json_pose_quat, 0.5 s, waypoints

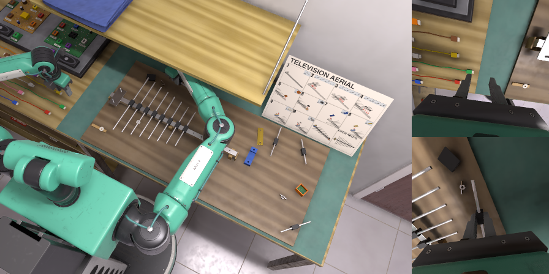R 703 15 76, -1 0 -100, 97 -24 -1, 15. L 412 384 122, 1 0 -100, 1 -100 0, 40. Base. Camera 8 -413 1343, 37 15 -92, 45 -89 4
{"right": {"position": [0.703, 0.015, 0.076], "rotation": [0.004, -0.786, -0.618, 0.004], "gripper": 0.015}, "left": {"position": [0.412, 0.384, 0.122], "rotation": [0.002, 1.000, 0.004, 0.006], "gripper": 0.040}, "base": [0.000, 0.000, 0.000]}

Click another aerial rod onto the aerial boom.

{"right": {"position": [0.655, -0.032, 0.101], "rotation": [0.015, -0.883, -0.468, 0.035], "gripper": 0.000}, "left": {"position": [0.412, 0.383, 0.122]}}
